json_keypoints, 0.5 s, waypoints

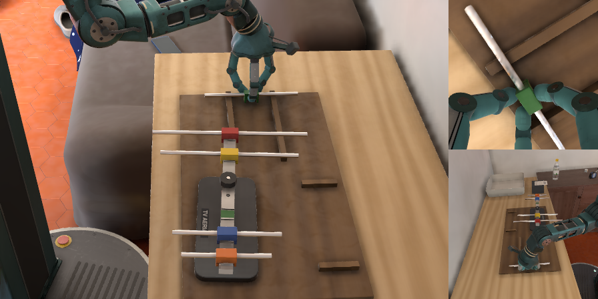R 450 222 33, 4 -19 -98, -71 -70 10, 19, tips 0 -16 151, 19 11 152, -13 8 151. Camera 596 -924 916, -13 72 -68, 98 20 2
{"arm": {"points": [444.5, 244.6, 150.4, 463.6, 236.0, 30.7, 436.0, 208.8, 34.6], "thumb": [0.0, -15.8, 150.9], "index": [19.3, 11.1, 152.4], "middle": [-13.3, 7.7, 151.1]}}

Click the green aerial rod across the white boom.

{"arm": {"points": [445.5, 244.8, 160.9, 459.0, 230.8, 42.0, 442.6, 214.5, 44.3], "thumb": [0.0, -10.3, 148.7], "index": [7.0, 4.0, 147.2], "middle": [-4.7, 2.8, 146.2]}}
